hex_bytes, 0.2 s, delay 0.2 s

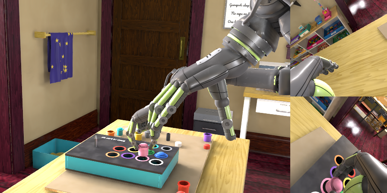R 14 355 907, 0 100 0, -99 0 16, 26, tips 15 26 124, 24 67 125, 6 68 125, -10 43 56, -22 42 51. L 85 168 501, 0 100 0, 100 0 -8, 96, tips 15 12 123, 21 -106 124, 4 -106 125, -13 -107 122, -28 -104 102. Base. Camera 461, 1 23 97, 100 -5 0

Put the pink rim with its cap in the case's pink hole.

80380F86A800800800E0C800800800800800800800800800800800800800800800800800800800800800000800800800800800800800800800800800800800800800800800800
